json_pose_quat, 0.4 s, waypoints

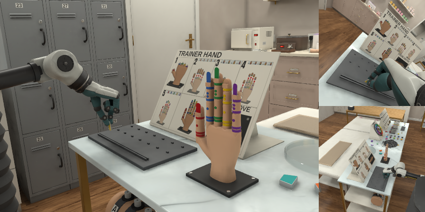R 399 -294 78, 11 -1 -99, 99 -13 11, 0, tips 15 39 125, 17 50 125, 7 44 63, -10 41 57, -22 41 52. Base. Camera 7 -1083 331, 58 78 -24, 80 -60 -5
{"arm": {"position": [0.399, -0.294, 0.078], "rotation": [0.040, 0.750, 0.660, 0.038], "gripper": 0.000, "thumb": [0.015, 0.039, 0.125], "index": [0.017, 0.050, 0.125], "middle": [0.007, 0.044, 0.063], "ring": [-0.010, 0.041, 0.057], "little": [-0.022, 0.041, 0.052]}, "base": [0.000, 0.000, 0.000]}

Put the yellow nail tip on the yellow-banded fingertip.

{"arm": {"position": [0.401, -0.298, 0.085], "rotation": [0.039, 0.750, 0.660, 0.038], "thumb": [0.017, 0.052, 0.121], "index": [0.018, 0.044, 0.123], "ring": [-0.010, 0.042, 0.056], "little": [-0.021, 0.041, 0.052]}}
